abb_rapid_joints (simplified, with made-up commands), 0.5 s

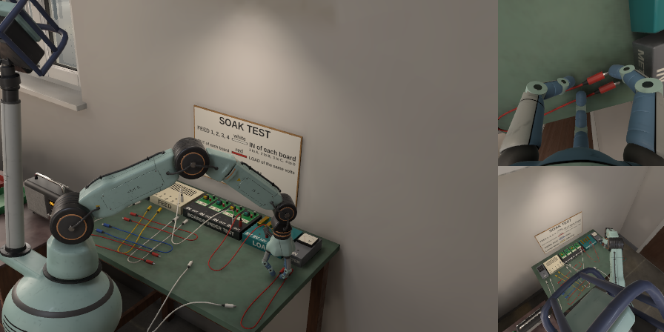R joints 41 53 70 6 51 8, 444 -418 18, -1 -1 -100, 60 -80 0, 45, tips 0 -19 146, 47 28 147, -15 9 146. Torso joints 262. Base. Camera -796 -1133 1131, 74 51 -45, 58 -81 3
MoveAbsJ [41.2,53.4,69.9,6.4,50.7,8.3], v10, fine, tool0;
g_MoveTo 44.5;
Set_thumb [0.0,-19.1,146.3];
Set_index [47.4,27.5,146.6];
Set_middle [-14.5,8.6,146.1];
Set_torso [261.6];
Set_base [0.0,0.0,0.0];

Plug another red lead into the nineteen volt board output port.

MoveAbsJ [41.7,51.1,71.1,6.9,51.5,7.6], v20, fine, tool0;
g_MoveTo 46.4;
Set_thumb [0.0,-20.2,146.3];
Set_index [47.8,27.7,146.3];
Set_middle [-16.4,9.8,146.1];
Set_base [0.1,0.0,0.0];
